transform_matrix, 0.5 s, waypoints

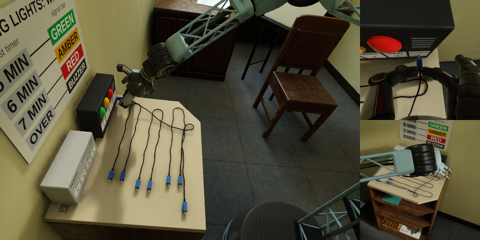R 941 -253 44, 58 -3 -81, 7 -99 8, 6, tips 0 -16 157, 30 94 177, 0 13 161, -30 95 176. Camera 625 364 628, 7 -70 -71, -97 -21 11
matrix: 0.811 0.073 0.581 0.941 0.108 -0.994 -0.025 -0.253 0.575 0.083 -0.814 0.044; gripper: 0.006; thumb: 0.000 -0.016 0.157; index: 0.030 0.094 0.177; middle: 0.000 0.013 0.161; ring: -0.030 0.095 0.176

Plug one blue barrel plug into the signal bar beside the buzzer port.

matrix: 0.810 0.075 0.582 0.956 0.109 -0.994 -0.025 -0.251 0.577 0.083 -0.813 0.043; gripper: 0.000; thumb: 0.000 -0.007 0.152; middle: 0.000 -0.005 0.150
